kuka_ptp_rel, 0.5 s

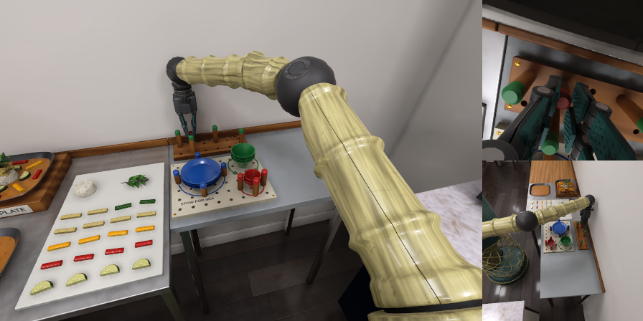R joints 108 -3 59 50 -55 -79 35, 930 144 76, 0 -1 -100, 17 -99 1, 15. Torso joints 568. Base. Head -4 39. Camera 136 -6 550, 77 -5 -63, -7 -100 0

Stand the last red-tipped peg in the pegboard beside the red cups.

PTP_REL {A1 2.34, A2 0.15, A3 0.62, A4 -0.44, A5 1.22, A6 -2.33, A7 -0.51}
GRIP(0.0)
